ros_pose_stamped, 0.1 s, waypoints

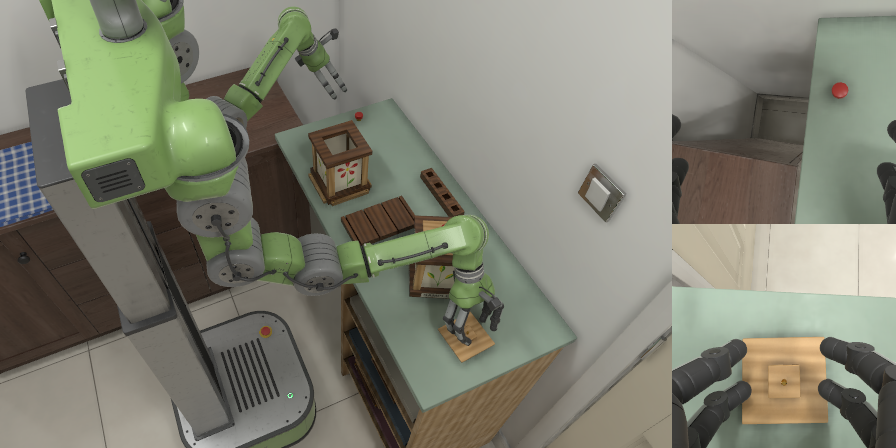R 540 -397 78, 4 -42 -91, -100 -9 0, 54, tips 18 -35 147, 18 35 146, -18 35 147, -18 -35 147. L 531 455 181, 42 26 -87, 12 -97 -23, 126, tips 18 83 142, 18 -83 141, -18 -83 141, -18 83 142. Base. Camera 45 -779 1188, 23 56 -80, 92 -39 -1
right_pose: {position: {x: 0.5399, y: -0.3970, z: 0.0783}, orientation: {x: 0.722, y: -0.658, z: 0.160, w: 0.146}}
right_gripper: {position: 0.0538}
right_thumb: {thumb_x: 0.0184, thumb_y: -0.0349, thumb_z: 0.1466}
right_index: {index_x: 0.0184, index_y: 0.0349, index_z: 0.1462}
right_middle: {middle_x: -0.0184, middle_y: 0.0351, middle_z: 0.1467}
right_ring: {ring_x: -0.0184, ring_y: -0.0349, ring_z: 0.1467}
left_pose: {position: {x: 0.5306, y: 0.4553, z: 0.1813}, orientation: {x: -0.966, y: -0.033, z: -0.223, w: 0.127}}
left_gripper: {position: 0.1261}
left_thumb: {thumb_x: 0.0184, thumb_y: 0.0829, thumb_z: 0.1416}
left_index: {index_x: 0.0184, index_y: -0.0826, index_z: 0.1413}
left_middle: {middle_x: -0.0184, middle_y: -0.0830, middle_z: 0.1414}
left_ring: {ring_x: -0.0184, ring_y: 0.0827, ring_z: 0.1416}
base: {forward: 0.0000, left: 0.0000, turn_left: 0.000}

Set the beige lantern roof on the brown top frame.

right_pose: {position: {x: 0.5403, y: -0.3975, z: 0.0567}, orientation: {x: 0.722, y: -0.658, z: 0.158, w: 0.142}}
right_gripper: {position: 0.0540}
right_thumb: {thumb_x: 0.0184, thumb_y: -0.0350, thumb_z: 0.1466}
right_index: {index_x: 0.0184, index_y: 0.0351, index_z: 0.1462}
right_middle: {middle_x: -0.0184, middle_y: 0.0353, middle_z: 0.1467}
right_ring: {ring_x: -0.0184, ring_y: -0.0351, ring_z: 0.1467}
left_pose: {position: {x: 0.5304, y: 0.4559, z: 0.1809}, orientation: {x: -0.967, y: -0.034, z: -0.220, w: 0.126}}
left_thumb: {thumb_x: 0.0184, thumb_y: 0.0834, thumb_z: 0.1415}
left_index: {index_x: 0.0184, index_y: -0.0827, index_z: 0.1413}
left_ring: {ring_x: -0.0184, ring_y: 0.0829, ring_z: 0.1409}
base: {forward: -0.0003, left: -0.0006, turn_left: 0.000}
